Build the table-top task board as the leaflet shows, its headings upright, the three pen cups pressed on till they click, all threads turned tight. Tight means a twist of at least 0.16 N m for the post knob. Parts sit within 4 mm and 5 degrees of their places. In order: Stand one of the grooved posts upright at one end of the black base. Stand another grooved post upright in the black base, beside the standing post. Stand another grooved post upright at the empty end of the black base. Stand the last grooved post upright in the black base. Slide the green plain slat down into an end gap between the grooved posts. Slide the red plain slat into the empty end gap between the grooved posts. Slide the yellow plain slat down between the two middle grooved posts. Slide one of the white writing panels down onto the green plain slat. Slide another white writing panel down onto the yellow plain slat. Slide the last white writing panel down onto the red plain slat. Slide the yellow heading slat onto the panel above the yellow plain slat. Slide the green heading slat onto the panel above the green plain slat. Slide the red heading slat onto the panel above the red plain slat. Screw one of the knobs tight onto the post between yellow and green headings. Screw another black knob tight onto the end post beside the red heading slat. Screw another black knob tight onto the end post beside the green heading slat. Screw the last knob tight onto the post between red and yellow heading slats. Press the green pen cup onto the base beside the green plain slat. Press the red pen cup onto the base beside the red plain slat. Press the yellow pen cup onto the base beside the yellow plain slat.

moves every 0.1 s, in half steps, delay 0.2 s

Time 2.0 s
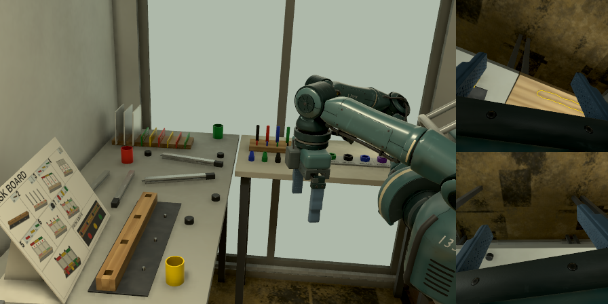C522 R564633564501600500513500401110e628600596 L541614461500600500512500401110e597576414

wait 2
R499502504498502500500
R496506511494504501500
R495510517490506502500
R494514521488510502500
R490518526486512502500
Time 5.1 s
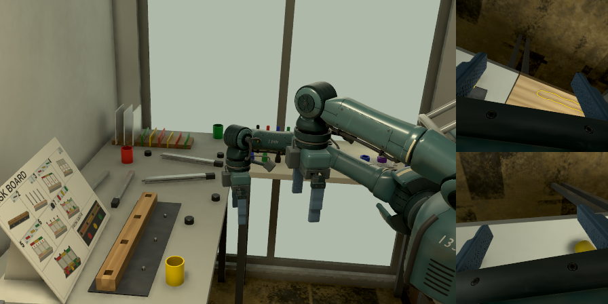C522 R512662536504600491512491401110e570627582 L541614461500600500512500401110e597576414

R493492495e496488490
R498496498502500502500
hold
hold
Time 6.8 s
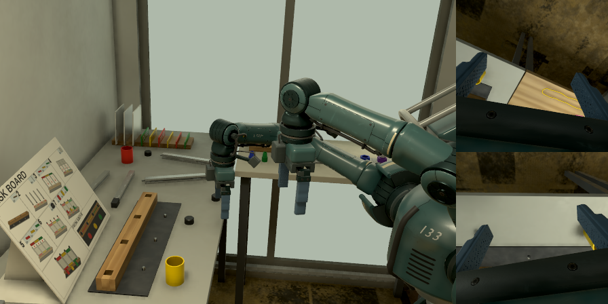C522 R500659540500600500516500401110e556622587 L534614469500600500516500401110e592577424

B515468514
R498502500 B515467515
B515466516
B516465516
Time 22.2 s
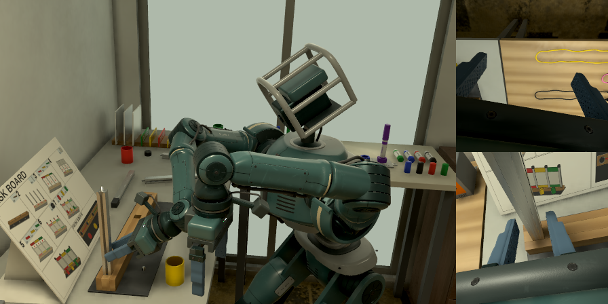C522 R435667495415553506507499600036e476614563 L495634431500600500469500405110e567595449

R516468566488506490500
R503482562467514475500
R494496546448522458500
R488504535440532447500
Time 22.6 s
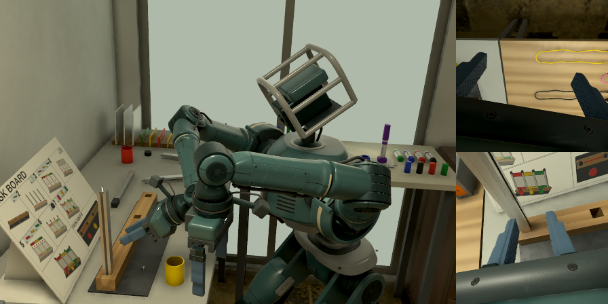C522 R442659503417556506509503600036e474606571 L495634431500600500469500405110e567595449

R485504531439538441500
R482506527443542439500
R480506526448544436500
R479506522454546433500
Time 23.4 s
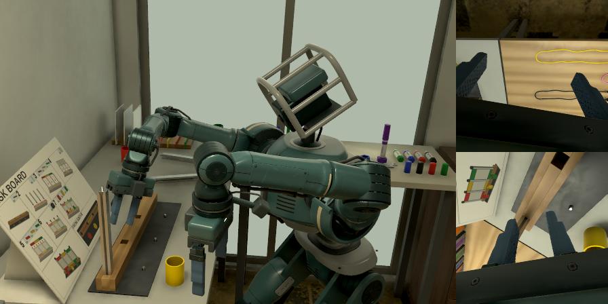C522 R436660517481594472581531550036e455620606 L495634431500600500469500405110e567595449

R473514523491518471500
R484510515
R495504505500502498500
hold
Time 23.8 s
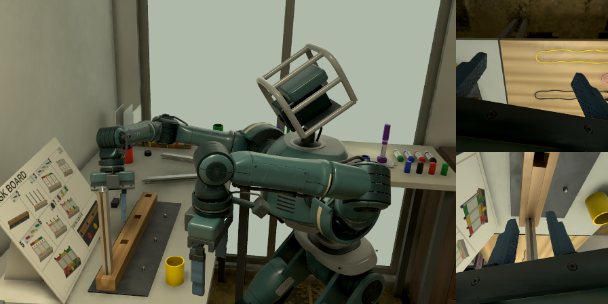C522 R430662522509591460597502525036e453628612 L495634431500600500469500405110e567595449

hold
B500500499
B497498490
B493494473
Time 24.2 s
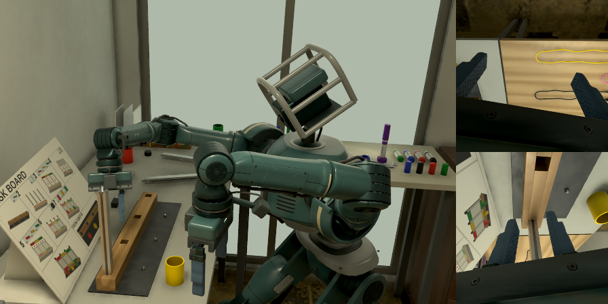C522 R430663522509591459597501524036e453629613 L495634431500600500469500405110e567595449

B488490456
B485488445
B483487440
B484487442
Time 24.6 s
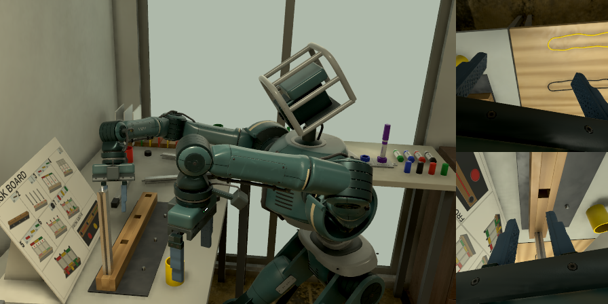C522 R428663540505591459599501514036e458629624 L484634443500600500460500408110e560595453

B486489450
B490492464
B495496482
hold
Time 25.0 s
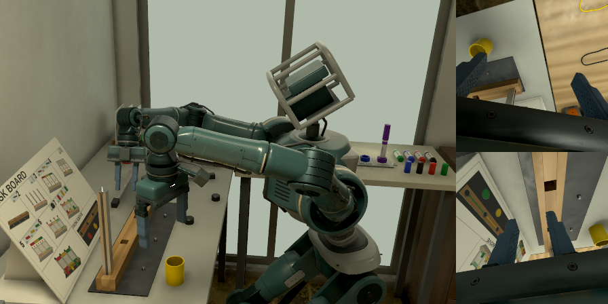C522 R429663571498591458600501497036e474629650 L469634466500600500445500416110e544595463

hold
hold
hold
hold
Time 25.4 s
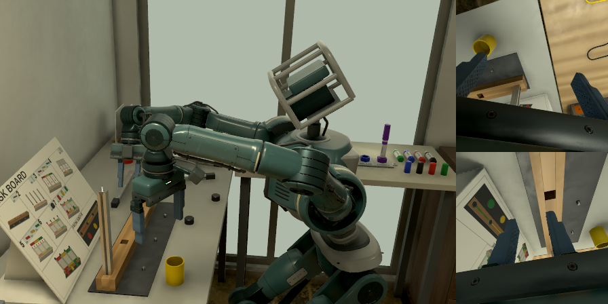C522 R430663574498591459600501496036e477629655 L468634468500600500444500417110e541595466

hold
R490504526
R479508554500500500503
R468512583
R461514602
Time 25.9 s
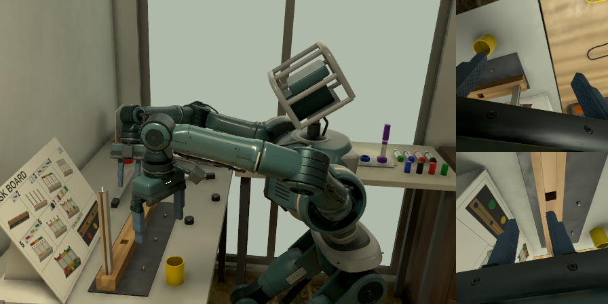C522 R429663576497591459600501496036e478629656 L468634468500600500444500417110e541595466

R459512613
R457508613500500500503
R459514602
R465524589
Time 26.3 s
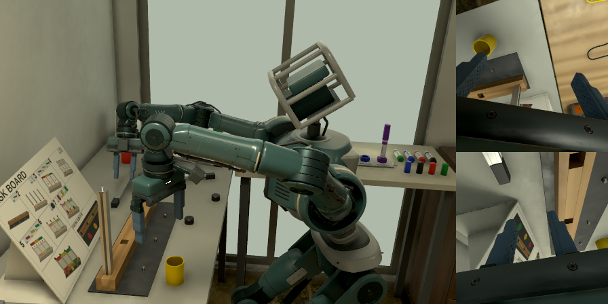C522 R421666598498591458600501496039e481632665 L468634469500600500444500417110e541595466

R479536556
R490538524
R497526507
hold
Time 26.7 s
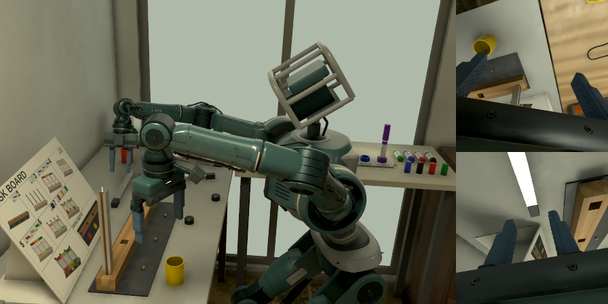C522 R414671616498591458600500496042e483635670 L468634469500600500444500417110e541595466

R500500498500500500500
hold
hold
hold
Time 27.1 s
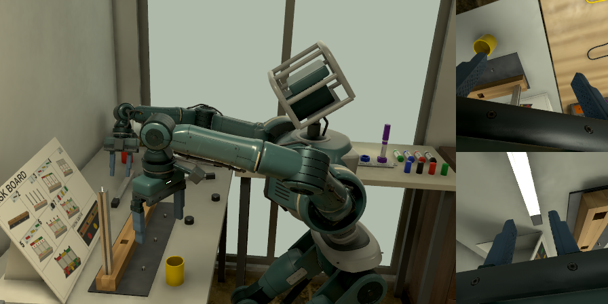C522 R414674617498591458600500496042e483636670 L468634469500600500444500417110e541595466

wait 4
R500526498
R500552498500500498495
R500558502
R500550502500500500489
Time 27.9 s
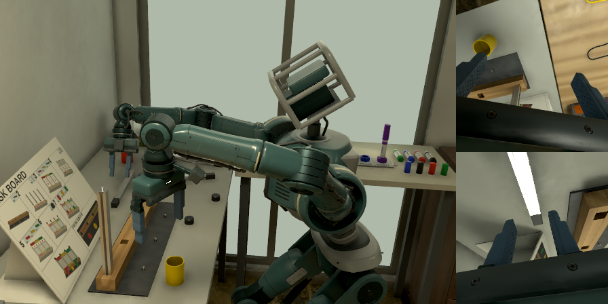C522 R414676617498591458600501496042e483637670 L468634469500600500444500417110e541595466

R500546500
R500540500
R500524500
hold
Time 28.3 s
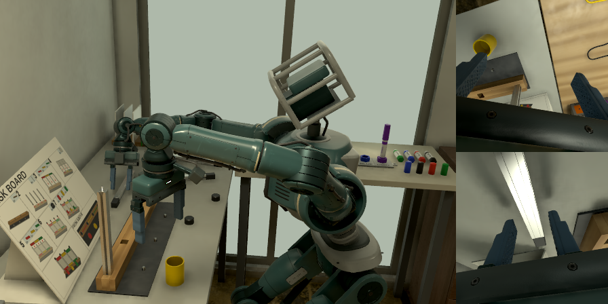C522 R414688617499591458600500496042e483642671 L468634469500600500444500417110e541595466

hold
R500498500500500500469
hold
hold
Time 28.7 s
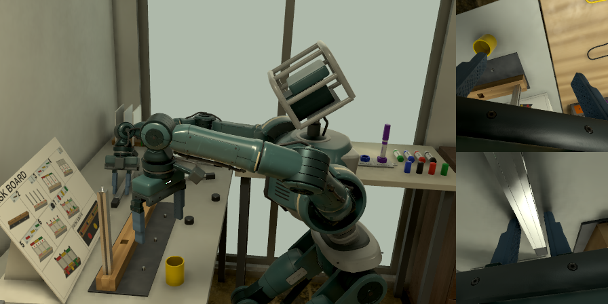C522 R414691617499591458600500496031e483643671 L468634469500600500444500417110e541595466

hold
hold
hold
R501474496500500502500
R504450485503496506500
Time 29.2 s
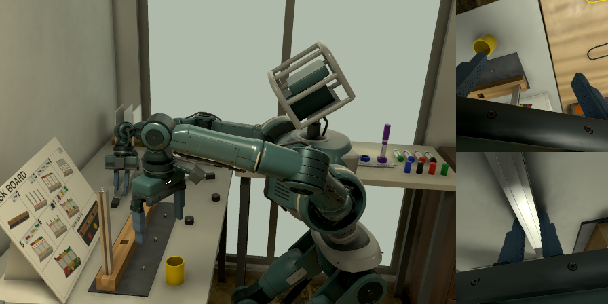C522 R414691617499591458600500496020e483643671 L468634469500600500444500417110e541595466

R515434457507486519500
R526432425514476534500
R531438407523466549500
R529446398531456560500
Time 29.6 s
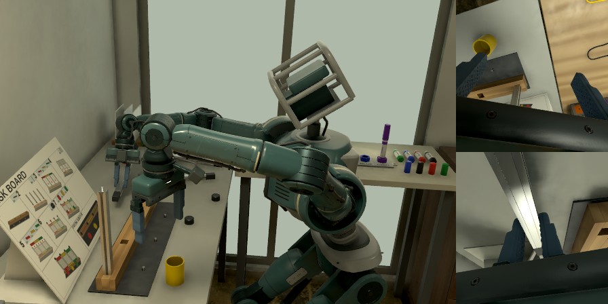C522 R416680610492592462599510504020e483639671 L468634469500600500444500417110e541595466

R526450394537452563500e487448460
R526448390541452562500
R524448390547454559500
R521450389552456556500
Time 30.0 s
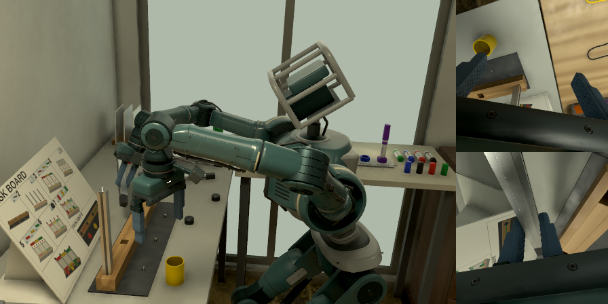C522 R422668587461589477579545542020e482630666 L468634469500600500444500417110e541595466

R521452389556460553500
R521454389560462553500
R521460387565466550500e518446355
R523468384565472546500
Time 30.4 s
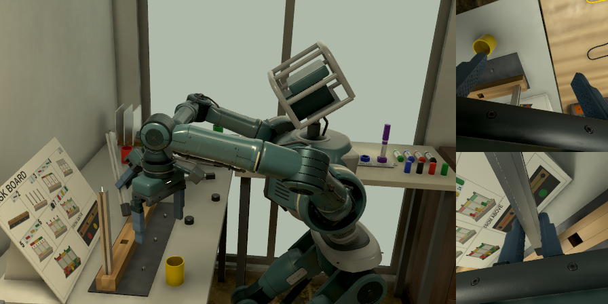C522 R427657562431572493537543582020e478618644 L468634469500600500444500417110e541595466

R527484386557478537500
R529504396546484529500
R522524429527492518500
R514534465
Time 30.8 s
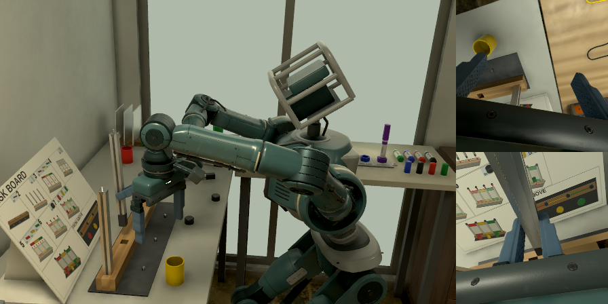C522 R432652537412547506510507599020e483610611 L468634469500600500444500417110e541595466

R504524489
R502510498500500500500
hold
R500500500
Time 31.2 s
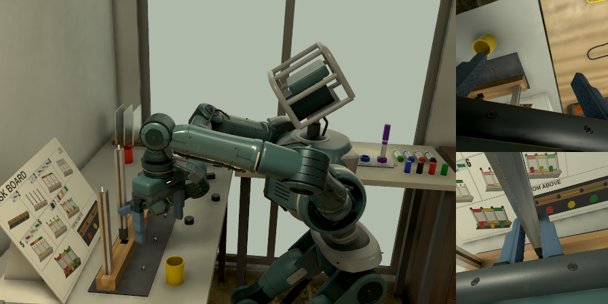C522 R434657530410542508508499600020e487614598 L468634469500600500444500417110e541595466

hold
R500504500
R500508502
R500510502500498500500
R500512502
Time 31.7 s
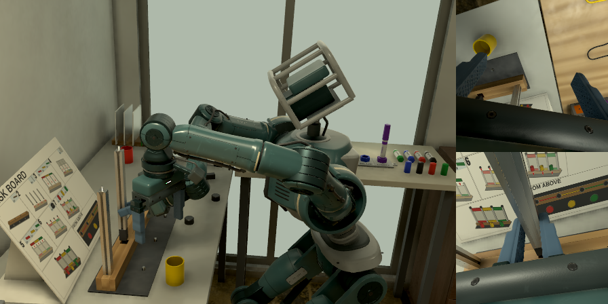C522 R434658530410542508508499600020e487614598 L468634469500600500444500417110e541595466

R500512500
R500510500
R500510500
R500512500
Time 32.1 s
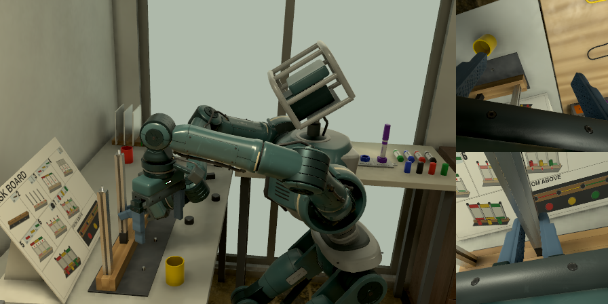C522 R434661530410542507507499600020e486616598 L468634469500600500444500417110e541595466

R500510500
R500510500
R500510500
R500510500
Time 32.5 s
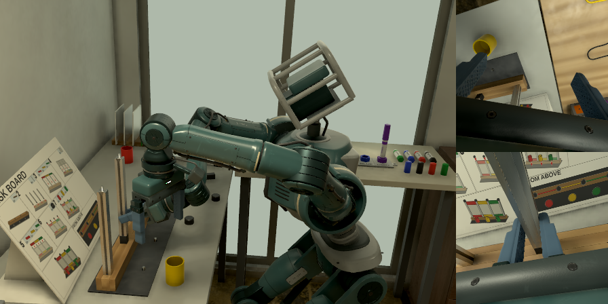C522 R434663530410542507507499600020e486617598 L468634469500600500444500417110e541595466

R500510500
R500510500
R500510500
R500510500
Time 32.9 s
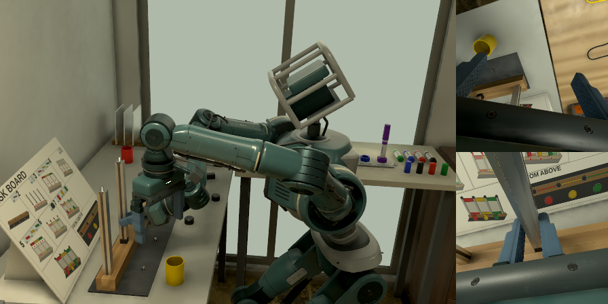C522 R434666530410542507507499600020e485618598 L468634469500600500444500417110e541595466

R500510500
R500510500
R500510500
hold
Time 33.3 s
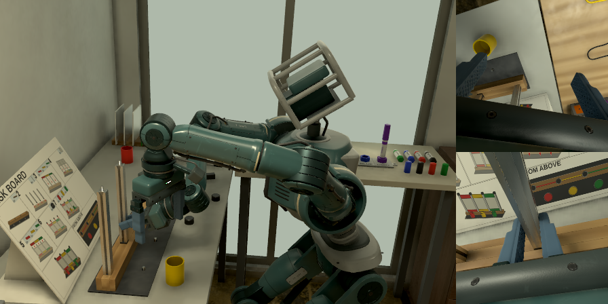C522 R434668530410542507507499600020e485619597 L468634469500600500444500417110e541595466

hold
R500500500500500500516
hold
hold
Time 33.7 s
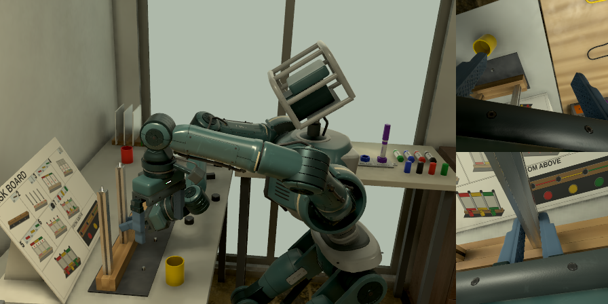C522 R434669530410542507507499600020e485620597 L468634469500600500444500417110e541595466

hold
hold
hold
hold
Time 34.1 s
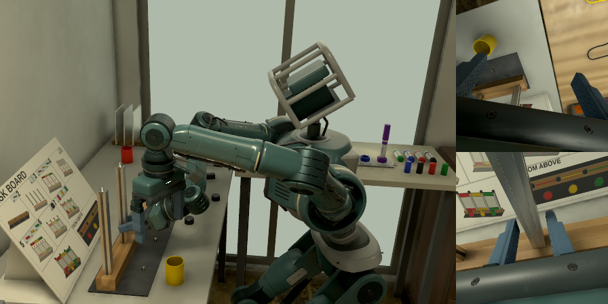C522 R434669530410542507507499600036e485620597 L468634469500600500444500417110e541595466

R520492499
R540482499
R549474504500500498500
R549474514496500490500
R544484529492502465500
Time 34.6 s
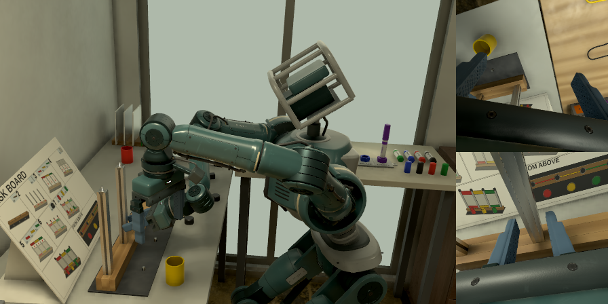C522 R439667530410542507507499600036e486618597 L468634469500600500444500417110e541595466

R536494543485504438500e472484574
R531502549482504418500
R533506549480504410500
R533506549480506406500
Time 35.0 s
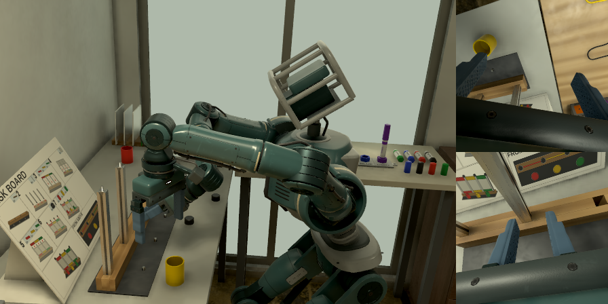C522 R448664535423564505509504600036e483614607 L468634469500600500444500417110e541595466

R531504551481508404500
R531502551486508405500
R531500551486506407500
R527496552488506409500
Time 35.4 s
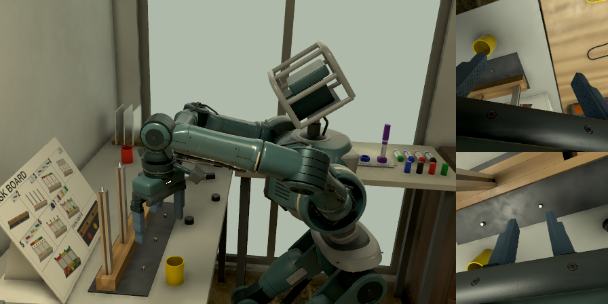C522 R456664546482598494519509598036e476621624 L468634469500600500444500417110e541595465

R524494555492506416500e494542521
R519496553494504442500e495526531
R511498551497502470500e499518543
R507500531498500488500
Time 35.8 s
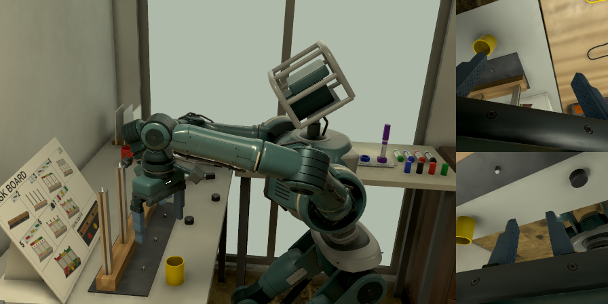C522 R462664558547587484528502596036e474632630 L468634469500600500444500417110e541595466

hold
R500500500
hold
hold
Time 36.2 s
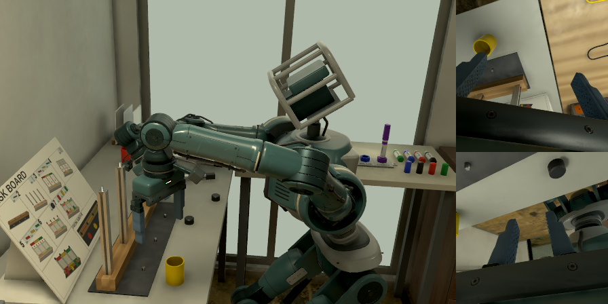C522 R464663565559579482529500596036e473635636 L468634469500600500444500417110e541595466

hold
R500496500 L500496500
R500486500e500486498 L500486500e500486500
R500472500e500470498 L500472500e500470498
R500458500e500458498 L500458500e500458500
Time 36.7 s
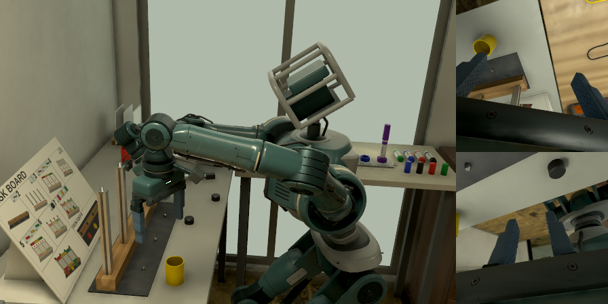C522 R464663565559579482529500596036e473635636 L468634469500600500444500417110e541595466

R500450500e500454498 L500450500e498456502
R500452500e500454498 L500452500e498456502
R502456500e500456498 L500456500e500458502
R500460500e500460498 L500460500e500460500
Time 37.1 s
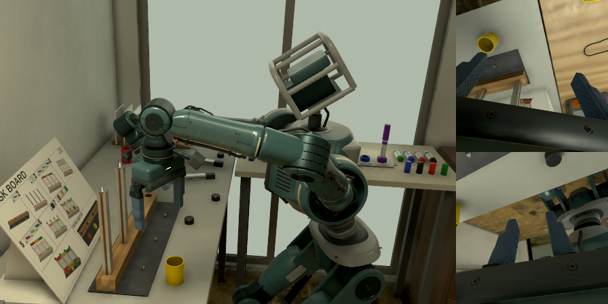C522 R463654565559579482529500596036e473626636 L468625469500600500444500417110e541587466

R500462500e500462498 L500462500e500460500
R500462500e500460498 L500462500e500460500
R500462500e500460498 L500462500e500462500
R500462500e500462498 L500462500e500462500
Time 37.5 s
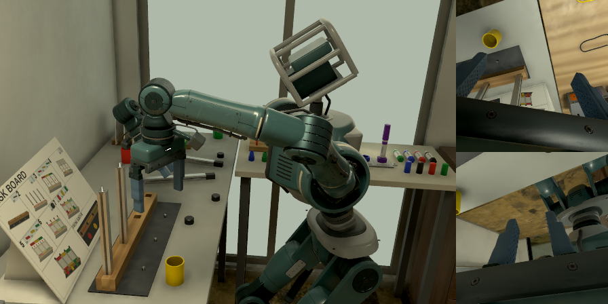C522 R464645565559579482529500596036e473617636 L468615468500600500444500417110e541578466

R500464500e500464500 L500464500e500464498
R500472500e500466500 L500472500e501464496
R500486500e500480500 L500486500e501476496
hold
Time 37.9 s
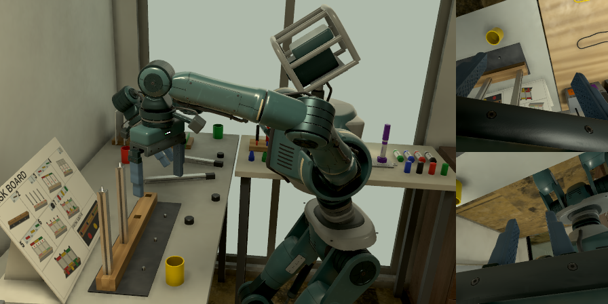C522 R464636565559579482529500596036e473609636 L468607469500600500444500417110e541569466

hold
hold
hold
R503500530
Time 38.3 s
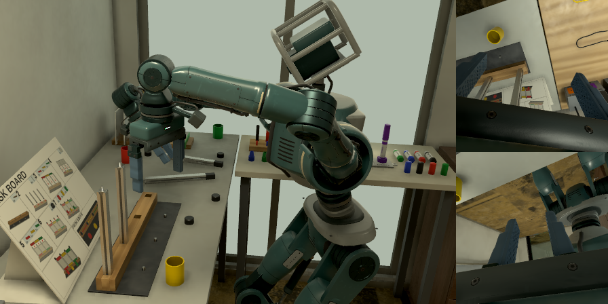C522 R464635565559579482529500596036e473606636 L468605469500600500444500417110e541567466

R507502562e508486568 L500500500
R510510592
R513520611
R515532621
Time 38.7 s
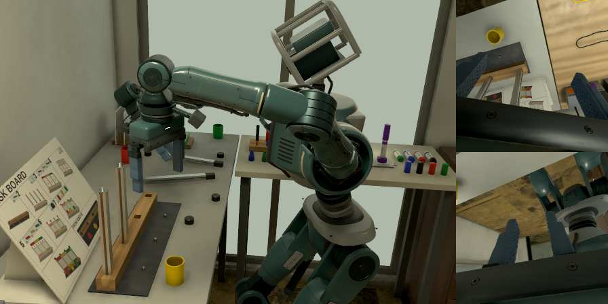C522 R464635572559579482529500596036e474605643 L468605468500600500444500417110e541567466

R515536621502500500503
R515538619
R515540619
R515538619
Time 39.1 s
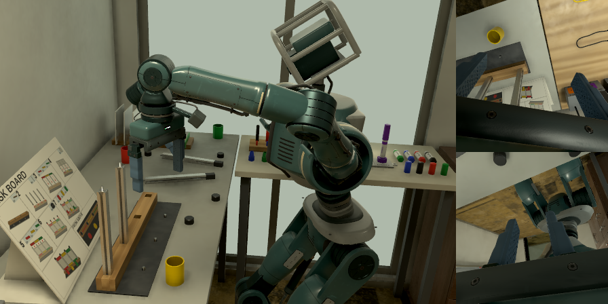C522 R468641597558579482530500595037e481609667 L468605469500600500444500417110e541567466

R515536621
R515534621
R515532621
R515528621500498500503
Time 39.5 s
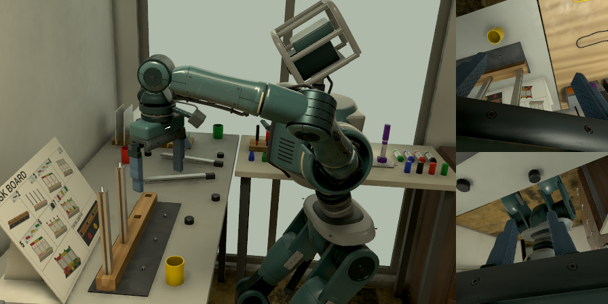C522 R471650624559579482530500596039e494613686 L468605469500600500444500417110e541567466

R515524621e563496548
R515522621502500500500e558486541
R513522624e554478531 Le500498500
R513526624e547478524 Le500500502
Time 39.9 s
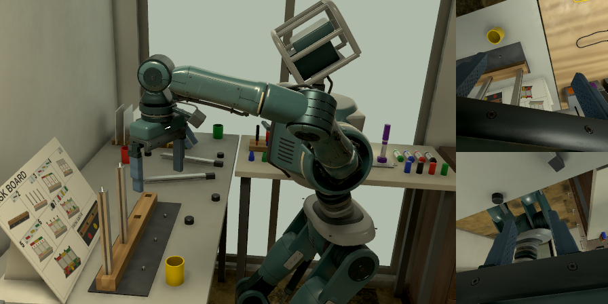C522 R475656651559579482529500596042e509614698 L468605469500600500444500417110e541567466

R513530620e540486518
R513538611e528500511
R511548600e519508507
R505550564e506506499
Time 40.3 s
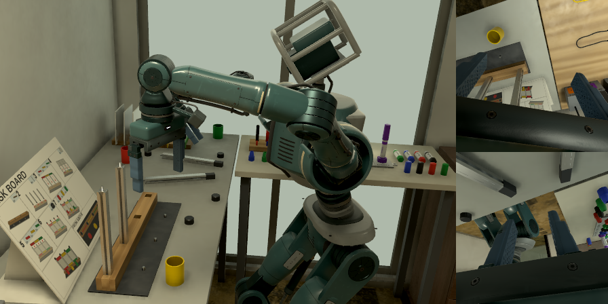C522 R479662678559579482529500596042e519610704 L468605469500600500444500417110e542566466

R501544528
R499526506
hold
R498500500
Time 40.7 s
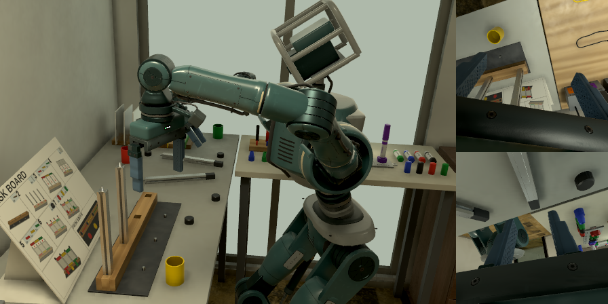C522 R481672693559579482529500596042e521611705 L468605469500600500444500417110e541566466

hold
R500504500
R500526498
R500550498500500500496
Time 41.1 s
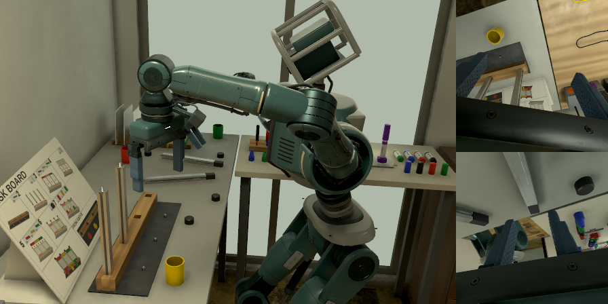C522 R480673693559579483529499596042e521611704 L468605469500600500444500417110e541566466

R500556498
R500550498500498500490
R500546500
R500540500
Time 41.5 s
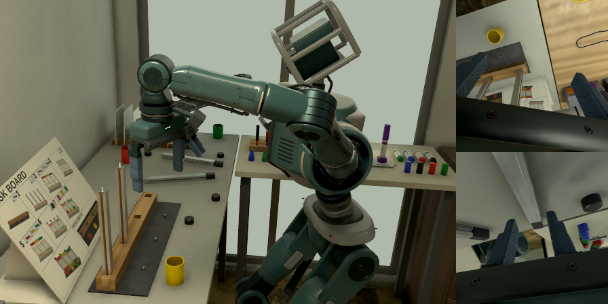C522 R481683693559579483529499596034e519613703 L468605469500600500444500417110e541566466

R500524500
hold
hold
R500498500500500500469
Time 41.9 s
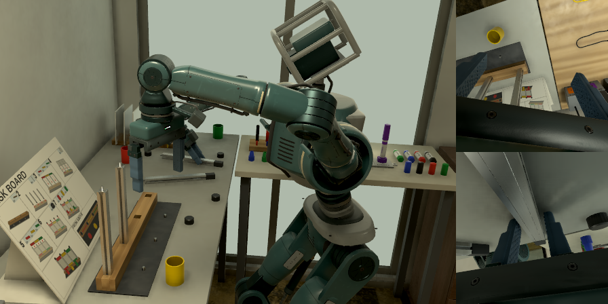C522 R481690693559579483528499596031e516614702 L468605469500600500444500417110e541566466

hold
hold
hold
hold
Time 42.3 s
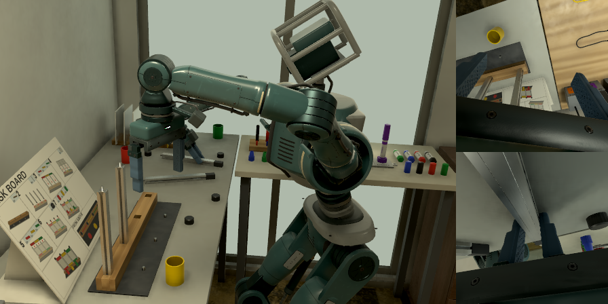C522 R481690693559579483528499596020e516614702 L468605469500600500444500417110e541566466

hold
R497478496
R496454489
R485440462501500504500
R474438431500500510500
